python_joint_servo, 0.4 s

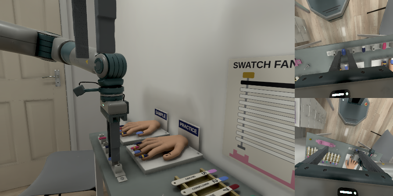R joints 116 30 -100 113 -68 85 -100, 512 -103 322, 0 0 -100, 0 100 0, 128. L joints 82 19 -100 93 -98 78 -114, 603 42 39, 0 0 -100, 15 99 0, 23. Torso joints 721. Camera 426 -408 288, 54 83 -17, 84 -55 0
right.servo_j([2.029, 0.530, -1.744, 1.979, -1.186, 1.479, -1.743])
right.gripper.move(0.128)
left.servo_j([1.434, 0.340, -1.742, 1.620, -1.719, 1.355, -1.986])
left.gripper.move(0.023)
torso.move(0.721)

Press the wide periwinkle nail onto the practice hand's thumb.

left.servo_j([1.434, 0.340, -1.742, 1.620, -1.718, 1.356, -1.987])
left.gripper.move(0.010)
